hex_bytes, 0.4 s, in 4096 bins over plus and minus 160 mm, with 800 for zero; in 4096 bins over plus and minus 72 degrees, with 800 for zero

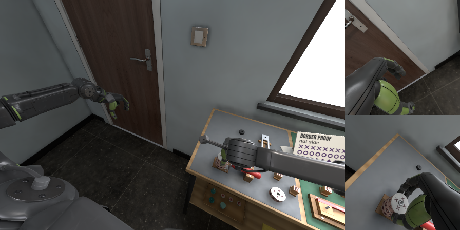R 213 504 295, 1 100 0, 45 0 89, 37, tips 16 17 125, 24 71 125, 6 69 126, -10 43 56, -22 41 51. L -265 460 524, 1 100 0, -45 0 -89, 60, tips 15 -9 125, 24 -84 125, 6 -84 126, -10 -40 66, -22 -39 59. Base. Camera 565, 0 67 74, 100 0 0

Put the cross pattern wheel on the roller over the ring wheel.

7FD80E7338017FF8078957DF6B98348178CE8218038B38278008008008008008008008008008008008005F3800800800800800800800800800800800800800800800800800800
